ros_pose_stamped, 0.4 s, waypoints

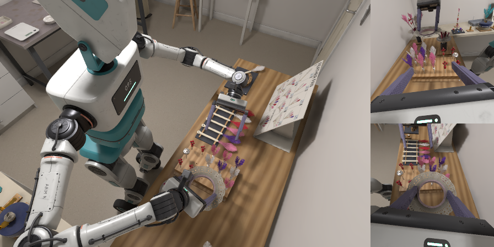R 483 -203 205, 28 58 -77, 90 -43 1, 99. L 505 76 164, -9 -88 -47, -99 10 1, 128. Base. Camera 516 -488 1006, -18 55 -82, 96 29 -1
right_pose: {position: {x: 0.4826, y: -0.2034, z: 0.2048}, orientation: {x: -0.793, y: -0.505, z: -0.291, w: 0.179}}
right_gripper: {position: 0.0987}
left_pose: {position: {x: 0.5049, y: 0.0757, z: 0.1637}, orientation: {x: 0.576, y: -0.635, z: 0.344, w: 0.384}}
left_gripper: {position: 0.1280}
base: {forward: 0.0000, left: 0.0000, turn_left: 0.000}

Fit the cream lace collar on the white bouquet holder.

right_pose: {position: {x: 0.3716, y: -0.2243, z: 0.1872}, orientation: {x: -0.773, y: -0.533, z: -0.284, w: 0.194}}
right_gripper: {position: 0.0963}
left_pose: {position: {x: 0.5049, y: 0.0754, z: 0.1639}, orientation: {x: 0.576, y: -0.635, z: 0.344, w: 0.383}}
base: {forward: 0.0001, left: 0.0000, turn_left: 0.000}
